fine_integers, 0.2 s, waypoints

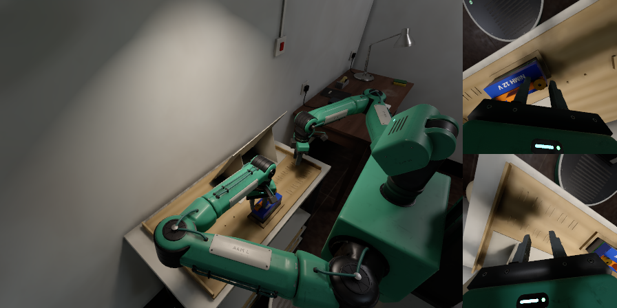R 419 -275 126, 1 1 -100, -60 80 0, 37. L 425 43 103, 1 1 -100, 66 76 1, 37. Camera 137 567 882, 47 -59 -65, -79 -62 -1
41916,-27516,12587,-9996,29678,125,3723,42452,4330,10296,10976,29378,116,3723

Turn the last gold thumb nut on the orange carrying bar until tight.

41904,-27524,12590,-9997,29682,115,3723,42262,4552,11120,10338,29625,126,6022
